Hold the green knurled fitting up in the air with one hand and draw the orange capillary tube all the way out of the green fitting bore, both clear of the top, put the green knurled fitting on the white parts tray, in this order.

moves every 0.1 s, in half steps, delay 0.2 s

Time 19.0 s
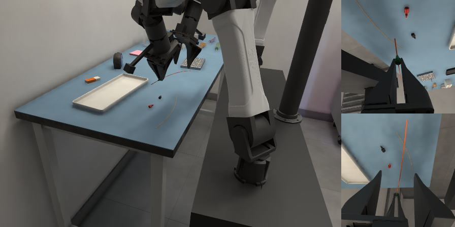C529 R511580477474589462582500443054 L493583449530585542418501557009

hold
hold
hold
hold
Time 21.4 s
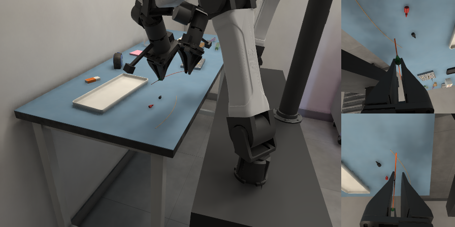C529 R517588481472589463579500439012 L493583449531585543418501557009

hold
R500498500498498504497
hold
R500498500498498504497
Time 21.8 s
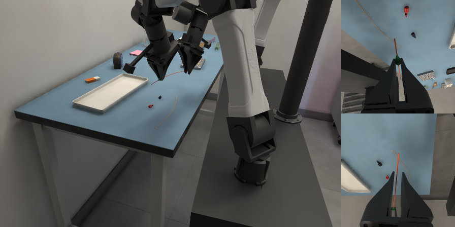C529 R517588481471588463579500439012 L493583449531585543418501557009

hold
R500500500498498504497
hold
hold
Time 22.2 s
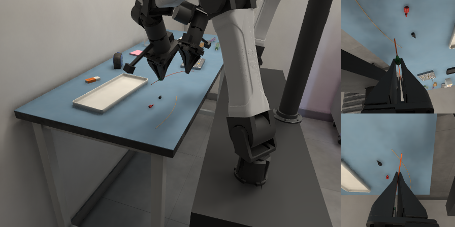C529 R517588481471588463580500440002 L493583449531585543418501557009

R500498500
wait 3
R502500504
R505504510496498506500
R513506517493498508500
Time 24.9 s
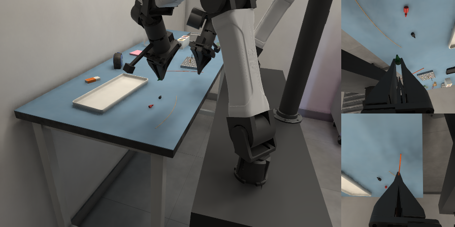C529 R529594496469584456580499440000 L492583450530585543418500557009

R444510532517480489500 L356550520494470530500
R450516531519478487500 L354544520494468532500
R452522531519476487500 L354538524496468534500
R456530529519476487500 L358540520496468534500
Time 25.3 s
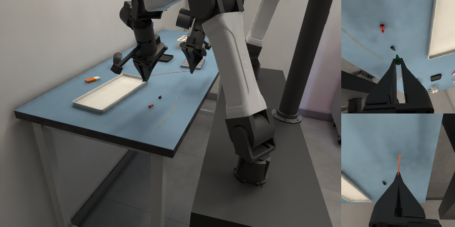C529 R521595499476588459584497445000 L477587453517588545413493549009

R458540527517476487500 L365546517496470530500
R464554528515482491500 L381564510495480520500
R470562524 L402584503493488510500
R481564519508492499500 L426600497496494502500
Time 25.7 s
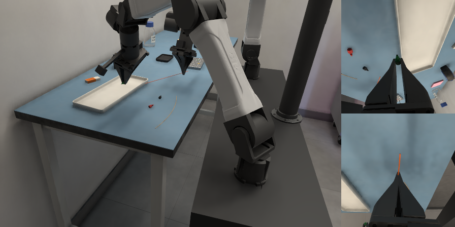C529 R515598502484591463587496452000 L461591457501590545410482539009

R487560515 L450608493496498500500
R489550511 L470596494
R497540508504498502500 L480570503
R500530506 L483544507
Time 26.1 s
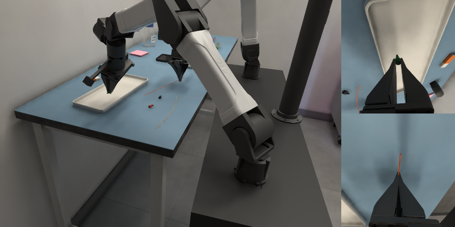C529 R512606505491593466590493456000 L447601458494590543408478533009

hold
hold
hold
L499534492496502498500
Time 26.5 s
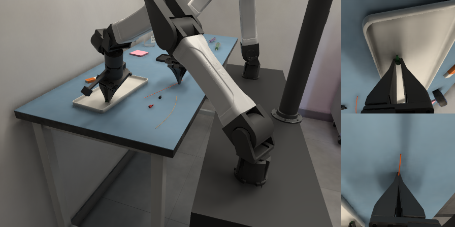C529 R511610505490594466590494457000 L445609458494590542408478533009

R500518506502498500518 L503542488496502498511
R498516506
R496512506 L505538488
R485512509506498506500
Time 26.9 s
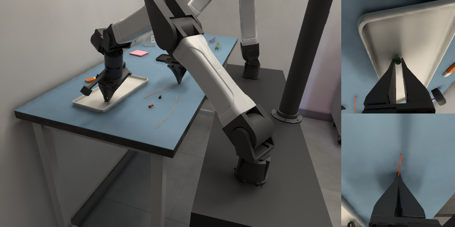C529 R511610505490594466590494457001 L445609458493590543408477533019

R485508511 L507530484
R487484515 L510500477
R491458519 L510466469496500496500
R502430526 L519438457496500494500
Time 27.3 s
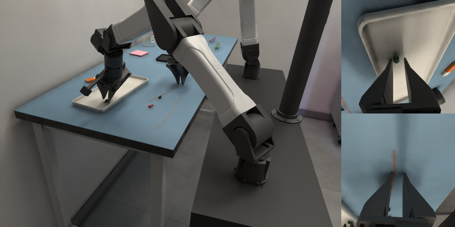C529 R513610505492593465590492457018 L444609458492590544409476533020

R514404533503500508500 L528416448
R527394538 L528394444
R543402539 L526386446
R552420534 L524400450504502500500
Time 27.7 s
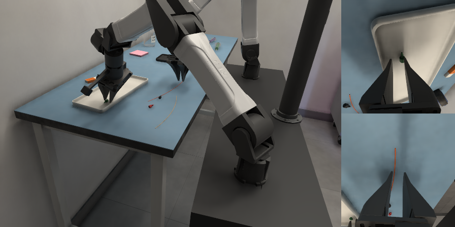C529 R513604507490593466590494457018 L446607454495591541408480533020

R552438526 L521422453
R539456517 L517454463
L514478473
hold
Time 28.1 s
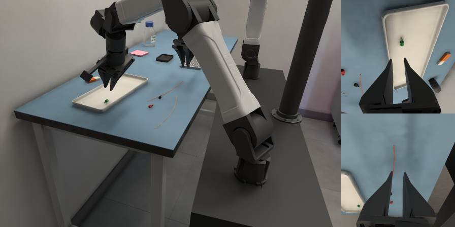C529 R518592512486593467589497455018 L449593448493590543408477532020

hold
hold
hold
hold
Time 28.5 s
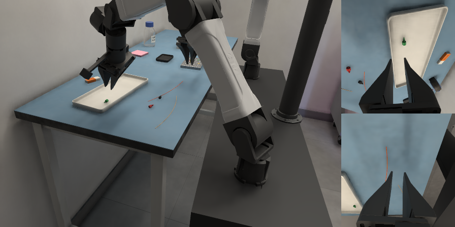C529 R521590513490594466590494456018 L450591446494591542408479532020

hold
hold
hold
hold
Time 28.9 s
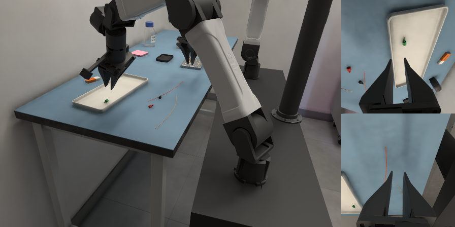C529 R522590513490594466590494457018 L450591446494591542408479533020

hold
hold
hold
hold
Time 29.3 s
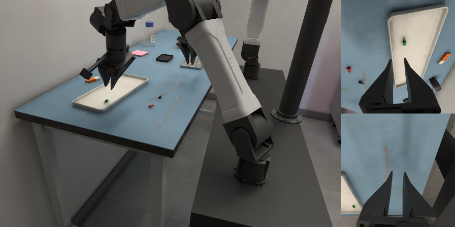C529 R522590513490594466590494457018 L450591446494591542408479533020

done
